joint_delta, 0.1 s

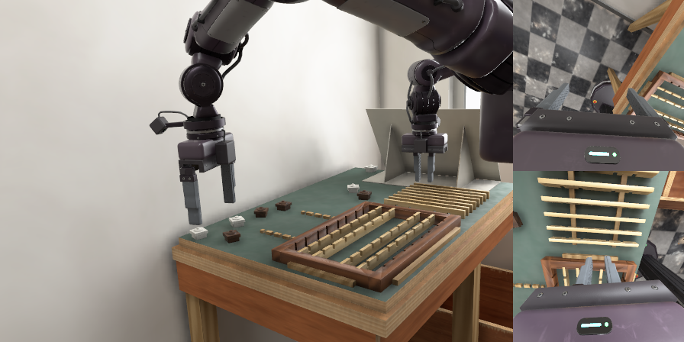R joints 98 73 -110 114 -78 -3 32, 399 -337 134, 0 0 -100, -99 -15 0, 22. L joints 135 56 -142 99 -74 21 143, 477 373 236, 0 0 -100, 31 -95 0, 110. Torso joints 769. Base. Camera -97 867 462, 67 -71 -22, -74 -67 -8

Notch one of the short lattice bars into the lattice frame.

R488494497481517495331500 B500500500
